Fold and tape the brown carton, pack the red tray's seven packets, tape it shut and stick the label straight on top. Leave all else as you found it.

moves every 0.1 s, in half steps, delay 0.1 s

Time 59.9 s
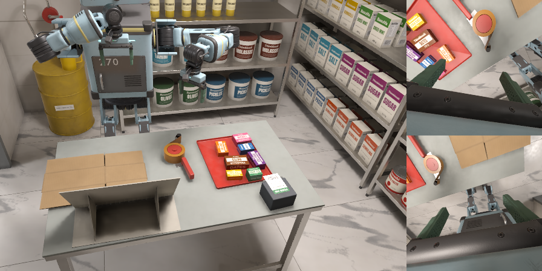C538 R415665575499600500402499482110e348641554 L498700573500600500418500557110e542648637

B505493504
B505493504
B505493505
B506492505
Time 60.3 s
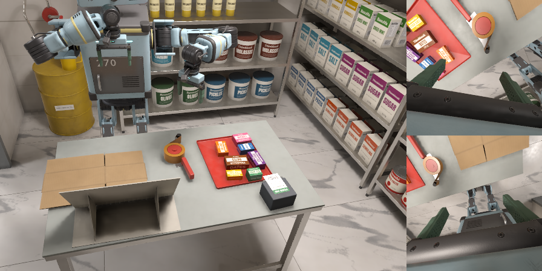C538 R413665572499600500402499480110e347641551 L497700572500600500417500555110e539648636

B506492505
B506492505
B507491506
B507491506
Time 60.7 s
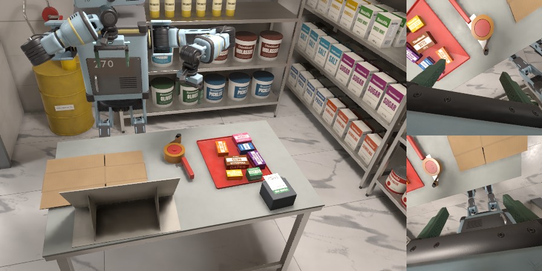C538 R411665569499600500402499479110e345641547 L495700570500600500416500554110e536648635

B506491505
B506492505
B506492505
B506492505
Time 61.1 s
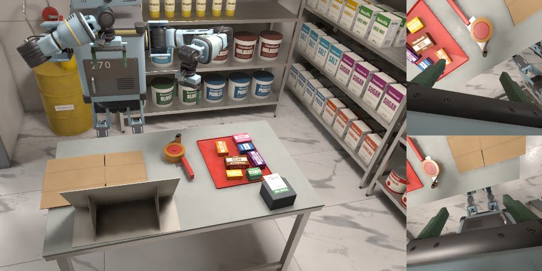C538 R409665566499600500403499477110e344641543 L493700568500600500415500553110e534648634

B506492505
B506492505
B506492505
B505493505
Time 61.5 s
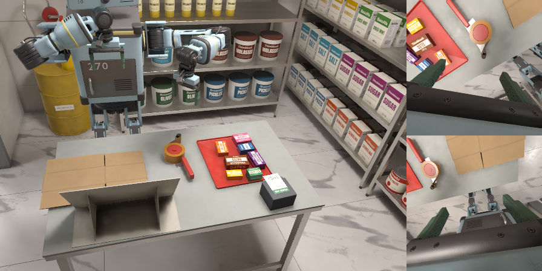C538 R408665563499600500403499476110e342641538 L491700566500600500414500551110e531648632

B505494504
B505494504
B504494504
B503495503
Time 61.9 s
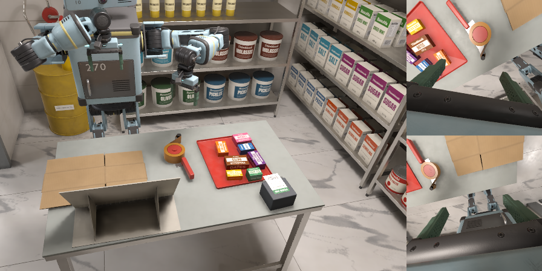C538 R407665560499600500403499475110e341641535 L490700565500600500414500550110e529648632

B503496502
B503497502
B502497502
hold
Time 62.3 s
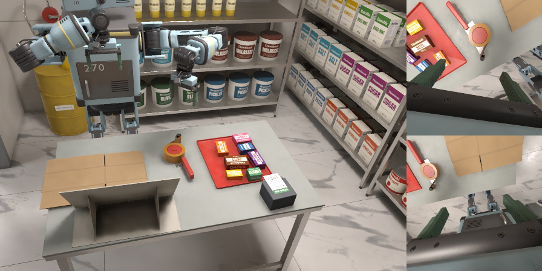C538 R406665559499600500403499474110e341641534 L489700564500600500413500550110e528648631

B501499501
hold
hold
hold
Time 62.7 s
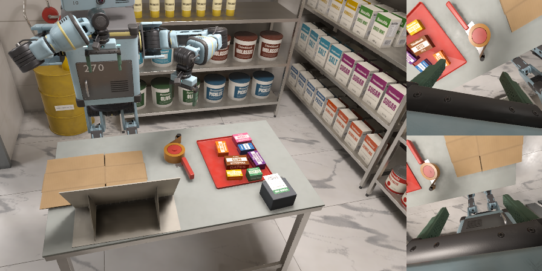C538 R406665559499600500403499474110e341641533 L489700564500600500413500550110e527648631

hold
hold
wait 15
R474534475501500496497e443496491 L487524495507502473500
R449568448502500490494e386494489 L473548491516506448500
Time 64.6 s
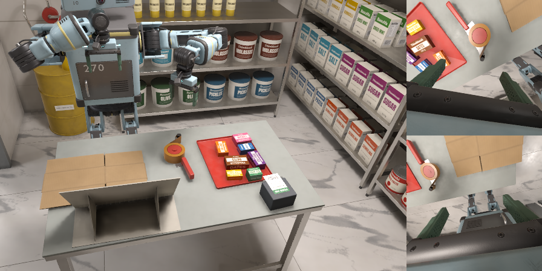C538 R404667557500600500404500474109e336640532 L489702564507600502414505550110e526647627

R433582433504500489500e369502494 L458562486520508439500
R433580435505500487497e385530497 L450564483517508442500
R438580440504500489500e396558499 L446576484515508452500
R442580440502500488497e404568504 L440586483513510464500
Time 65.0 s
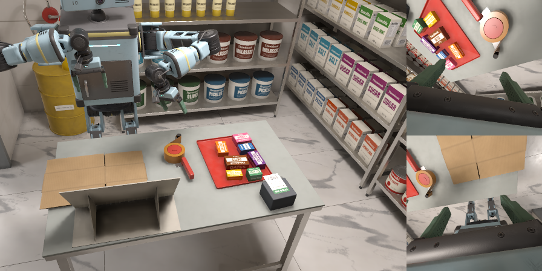C538 R390686543509600503404510474101e310647531 L478717561547587513425532558110e512644597

R442578438502500488500e408562513 L433586479508510481500
R438582438502500490497 L427592478504510501500
R438580438502500490500 L421594475498512522500
R438580440502500488497 L419596477492512541500
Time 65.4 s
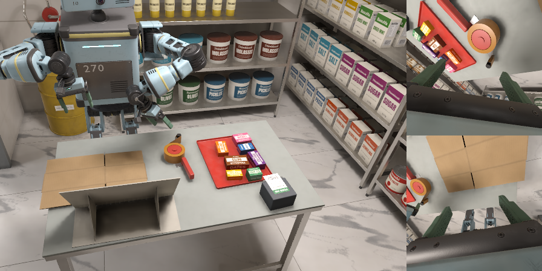C538 R377703530518598505405518474095e291660536 L462736556550586511431532564110e498656580

R440580438502500488500 L425588478488512555500
R440578438502500490497 L433576477483512560500e536550533
R438580438502500490500 L439566478480510563500e544548545
R438580438502500488497 L444554481481510559500
